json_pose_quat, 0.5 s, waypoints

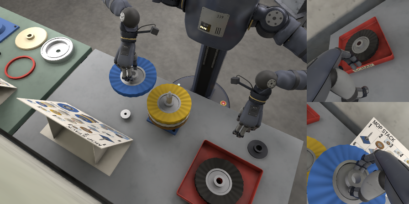R 493 -197 259, -1 7 -100, 98 17 0, 37, tips 15 20 125, 23 72 125, 6 72 125, -10 43 56, -22 42 51. L 453 276 147, 1 -7 -100, -98 -17 0, 50, tips 15 -15 124, 23 -79 125, 6 -79 125, -10 -40 66, -22 -39 60. Base. Camera 948 176 994, -44 -27 -86, -48 88 -3
{"right": {"position": [0.493, -0.197, 0.259], "rotation": [0.029, -0.642, -0.766, -0.024], "gripper": 0.037, "thumb": [0.015, 0.020, 0.125], "index": [0.023, 0.072, 0.125], "middle": [0.006, 0.072, 0.125], "ring": [-0.010, 0.043, 0.056], "little": [-0.022, 0.042, 0.051]}, "left": {"position": [0.453, 0.276, 0.147], "rotation": [0.023, 0.766, -0.642, 0.025], "gripper": 0.050, "thumb": [0.015, -0.015, 0.124], "index": [0.023, -0.079, 0.125], "middle": [0.006, -0.079, 0.125], "ring": [-0.010, -0.040, 0.066], "little": [-0.022, -0.039, 0.060]}, "base": [0.000, 0.000, 0.000]}

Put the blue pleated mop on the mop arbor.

{"right": {"position": [0.477, -0.030, 0.258], "rotation": [0.032, -0.533, -0.845, -0.022], "gripper": 0.022, "thumb": [0.018, 0.053, 0.113], "index": [0.022, 0.055, 0.121], "middle": [0.005, 0.055, 0.119], "little": [-0.021, 0.041, 0.052]}, "left": {"position": [0.442, 0.406, 0.080], "rotation": [0.001, 0.849, -0.529, -0.003], "index": [0.024, -0.079, 0.125], "middle": [0.006, -0.080, 0.125], "little": [-0.021, -0.039, 0.060]}}
